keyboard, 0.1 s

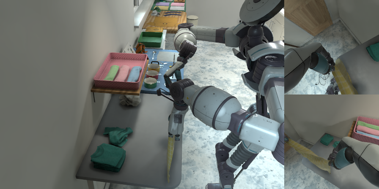R 187 774 1198, 19 88 -44, -98 19 -3, 0, tips 20 50 154, 30 63 155, 6 60 154. L 141 799 868, 5 87 49, 10 -49 86, 0, tips 21 -51 153, 30 -67 155, 6 -62 154. Base. Camera 1892, -1 56 83, 100 1 0

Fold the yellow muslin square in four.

R> a6 f5 w1 i1 j1 L> a5 f5 w1
